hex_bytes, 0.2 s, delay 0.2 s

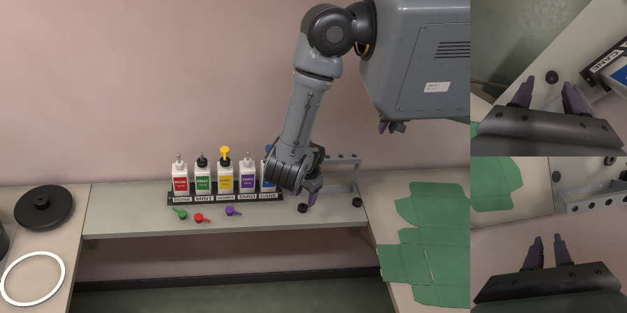R 512 1033 1191, -2 96 26, -100 0 -7, 24. L 251 1248 1072, 0 100 0, -63 0 78, 55. Base. Camera 1336, 1 70 71, 100 -1 0

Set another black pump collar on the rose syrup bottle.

800800800800800800BE37F380E8257FF7EC343692800800800
